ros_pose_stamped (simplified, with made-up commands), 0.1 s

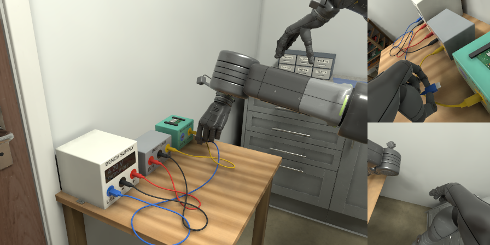R 433 -57 303, 0 0 -100, 100 0 0, 96, tips 15 -12 123, 21 106 124, 4 106 125, -13 107 122, -28 104 102. L 553 209 40, 14 5 -99, 33 -94 0, 4, tips 18 -33 106, 19 -59 108, 6 -44 63, -10 -42 56, -22 -41 51. Base. Camera -91 867 501, 69 -61 -39, -66 -75 1
right_pose: {position: {x: 0.4330, y: -0.0575, z: 0.3033}, orientation: {x: -0.707, y: -0.707, z: 0.001, w: 0.000}}
right_gripper: {position: 0.0960}
right_thumb: {thumb_x: 0.0150, thumb_y: -0.0120, thumb_z: 0.1231}
right_index: {index_x: 0.0211, index_y: 0.1056, index_z: 0.1242}
right_middle: {middle_x: 0.0040, middle_y: 0.1063, middle_z: 0.1253}
right_ring: {ring_x: -0.0125, ring_y: 0.1067, ring_z: 0.1216}
right_little: {little_x: -0.0281, little_y: 0.1044, little_z: 0.1022}
left_pose: {position: {x: 0.5530, y: 0.2095, z: 0.0401}, orientation: {x: -0.983, y: -0.167, z: -0.071, w: 0.012}}
left_gripper: {position: 0.0037}
left_thumb: {thumb_x: 0.0178, thumb_y: -0.0332, thumb_z: 0.1064}
left_index: {index_x: 0.0190, index_y: -0.0595, index_z: 0.1084}
left_middle: {middle_x: 0.0062, middle_y: -0.0443, middle_z: 0.0628}
left_ring: {ring_x: -0.0099, ring_y: -0.0423, ring_z: 0.0560}
left_little: {little_x: -0.0218, little_y: -0.0415, little_z: 0.0514}
base: {forward: 0.0000, left: 0.0000, turn_left: 0.000}

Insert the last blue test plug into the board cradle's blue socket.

right_pose: {position: {x: 0.4331, y: -0.0575, z: 0.3032}, orientation: {x: -0.707, y: -0.707, z: 0.002, w: 0.000}}
right_thumb: {thumb_x: 0.0149, thumb_y: -0.0120, thumb_z: 0.1231}
left_pose: {position: {x: 0.5639, y: 0.2139, z: 0.0379}, orientation: {x: -0.982, y: -0.176, z: -0.062, w: 0.017}}
left_gripper: {position: 0.0000}
left_thumb: {thumb_x: 0.0198, thumb_y: -0.0534, thumb_z: 0.0939}
left_index: {index_x: 0.0222, index_y: -0.0394, index_z: 0.0944}
left_middle: {middle_x: 0.0062, middle_y: -0.0443, middle_z: 0.0627}
left_ring: {ring_x: -0.0099, ring_y: -0.0425, ring_z: 0.0556}
left_little: {little_x: -0.0215, little_y: -0.0415, little_z: 0.0515}
